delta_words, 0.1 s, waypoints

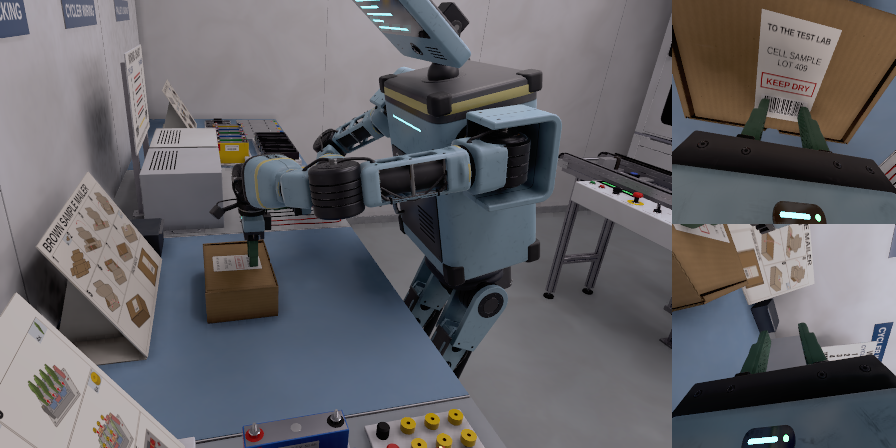R -169 470 1220, -96 11 -25, -11 -99 -3, 40. L -178 555 1038, 0 100 0, -25 0 97, 41. Base. Camera 647, 2 40 92, 100 -5 0

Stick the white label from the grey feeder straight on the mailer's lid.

R left 1 down 1 ccw 1 L up 26 near 4 tipaway 0 B501500500
